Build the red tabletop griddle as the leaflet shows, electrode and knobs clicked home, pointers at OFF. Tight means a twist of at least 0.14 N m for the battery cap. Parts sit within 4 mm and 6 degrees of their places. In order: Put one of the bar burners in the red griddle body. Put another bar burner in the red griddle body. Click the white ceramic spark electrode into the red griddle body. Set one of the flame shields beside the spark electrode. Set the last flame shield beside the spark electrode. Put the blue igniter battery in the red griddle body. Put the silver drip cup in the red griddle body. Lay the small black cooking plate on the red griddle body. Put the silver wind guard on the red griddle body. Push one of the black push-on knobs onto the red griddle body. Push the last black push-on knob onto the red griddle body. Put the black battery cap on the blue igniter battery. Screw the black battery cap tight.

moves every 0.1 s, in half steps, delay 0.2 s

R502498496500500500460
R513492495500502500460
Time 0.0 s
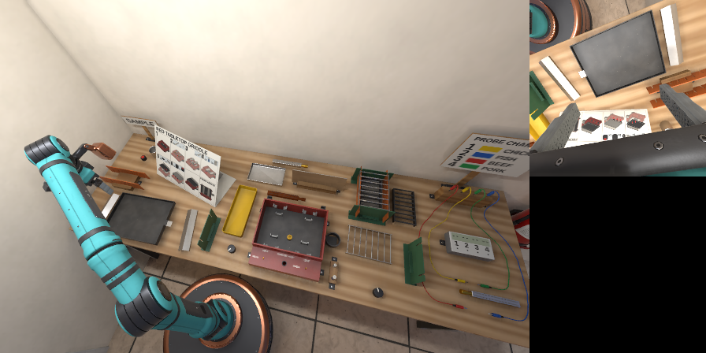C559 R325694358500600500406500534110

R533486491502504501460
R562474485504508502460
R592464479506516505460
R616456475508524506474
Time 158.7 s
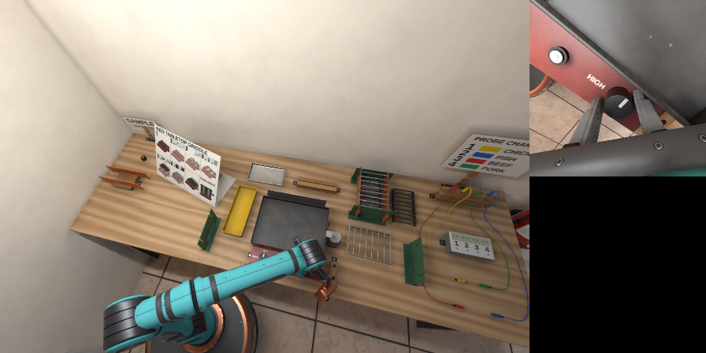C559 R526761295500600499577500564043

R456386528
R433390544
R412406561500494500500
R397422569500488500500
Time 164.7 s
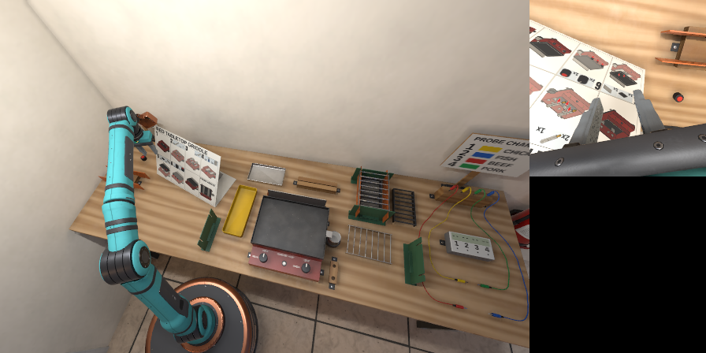C559 R346722421501600500401501487043

R400570568502448501500
R400570568500448500500
R400572568500448500500
R400574568500448500500
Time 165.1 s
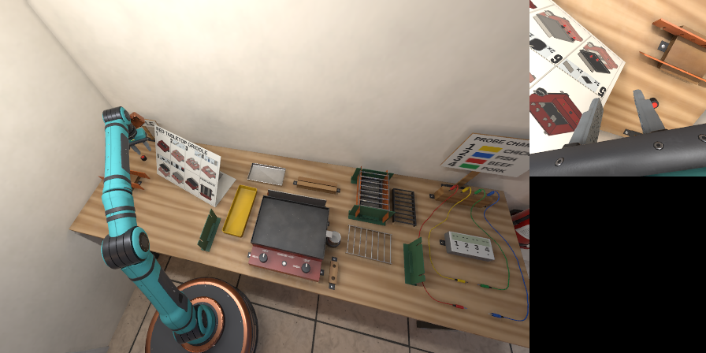C559 R330733432500600500408500460043

R399578570501452503500
R400580568501458503500
R406578564501468503500
R418572557500478500500
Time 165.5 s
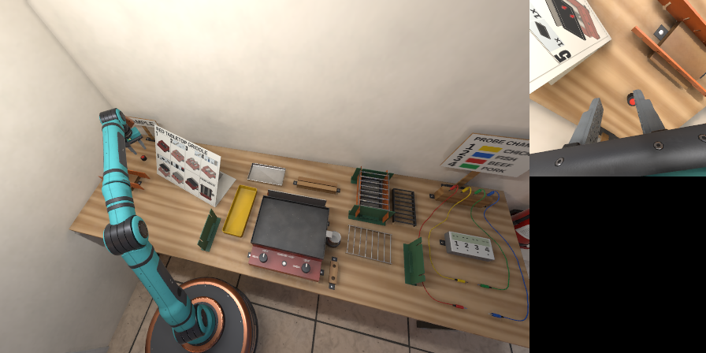C559 R314745443501600500423500436043

R439560540
R461544526
R481526513
hold
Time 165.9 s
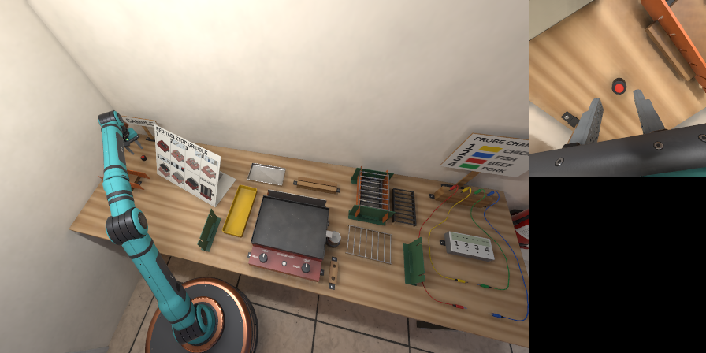C559 R302756452501600500431500427043

hold
R499498497
hold
hold
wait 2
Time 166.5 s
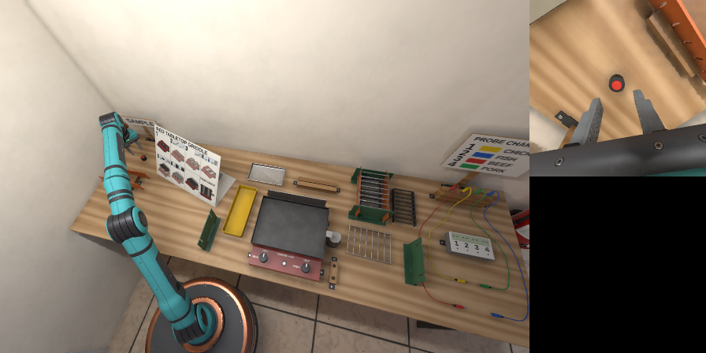C559 R300759453500600500431500427043

R504494497
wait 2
R502514496502500501505
R503534499
R503558499
R503570499500498500500
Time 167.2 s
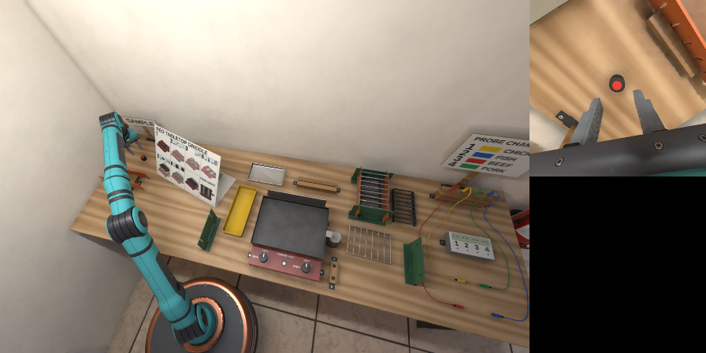C559 R300759453500600500431500427043

R503570499
R503562499
R501548498
R501534498
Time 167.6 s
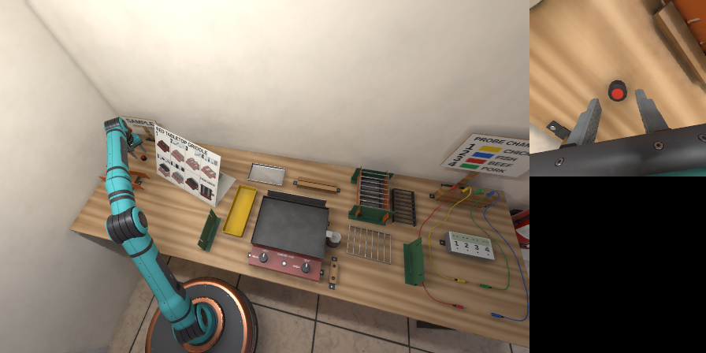C559 R300769453500600500432500427048

R502520496
hold
hold
hold
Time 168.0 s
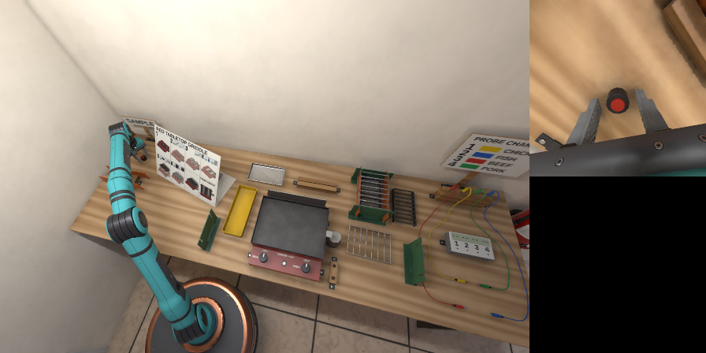C559 R300776453500600500432500427048

R501498498500500500460
R501496498500500500460
R501496498500500500460
R501496498500500500490
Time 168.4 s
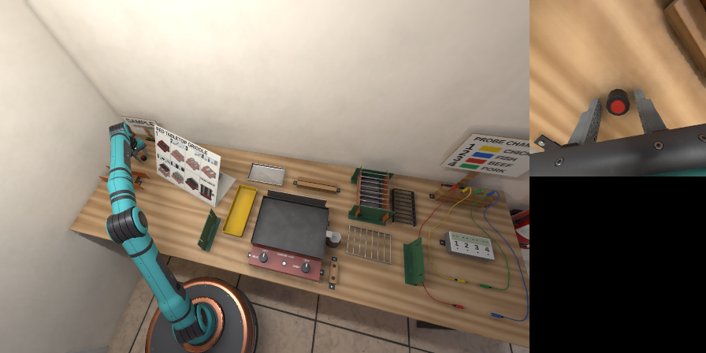C559 R300776453500600500432500427033

R501496498500500500490
R501496498500500500490
R501494498
R502478496
R502456496
R504422495
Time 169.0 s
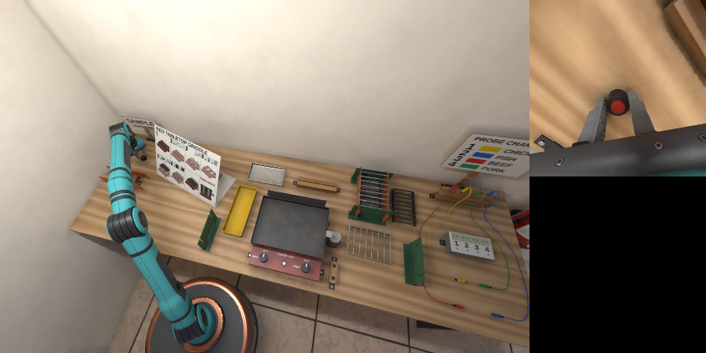C559 R300776453500600500432500427029

R509396491
R525376479
R543370465500498500500
R567378447500494500500
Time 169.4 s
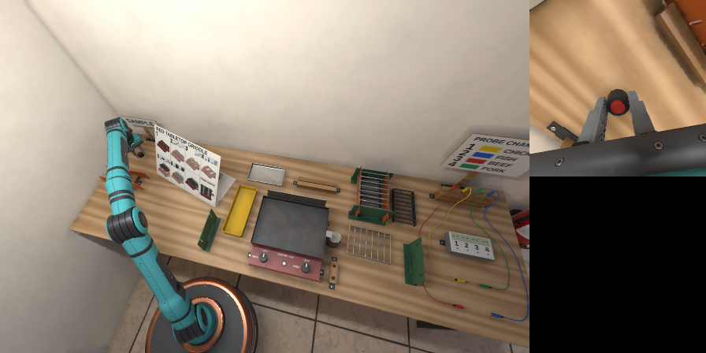C559 R301765453500600500432500427029

R587396432500492500500
R603420420500492500500
R614442412500492500500
R620460408500492500500
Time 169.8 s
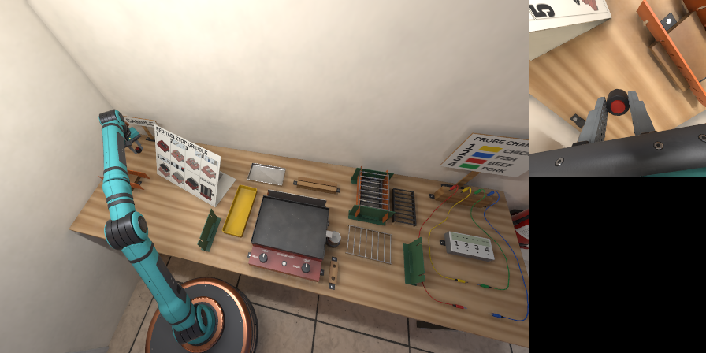C559 R309749447500600500433500425029

R624472405500492500500
R624480404500490500500
R625484402500490500500
R625486402500490500500
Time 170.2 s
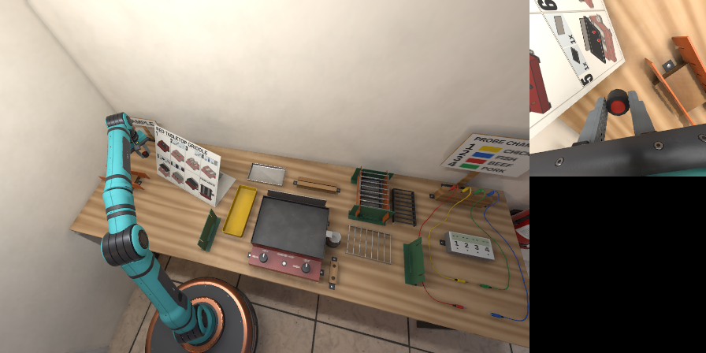C559 R329741432500600501437500422029

R624486404500492500500
R624486404498492499500
R624486404499492497500
R625488402499490497500
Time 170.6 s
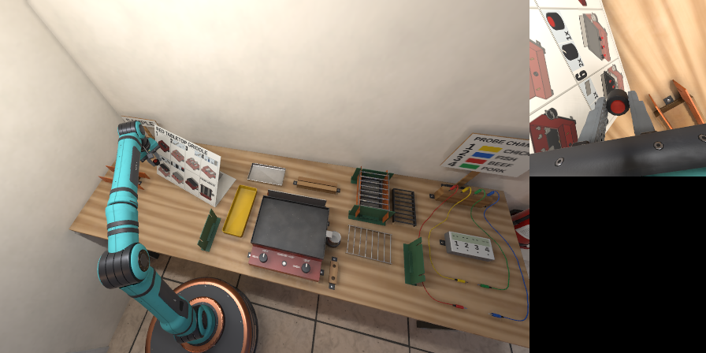C559 R348740417499600501441500419029

R625486402501490498500
R624486404500490500500
R624486404500492500500
R626488404500492500500
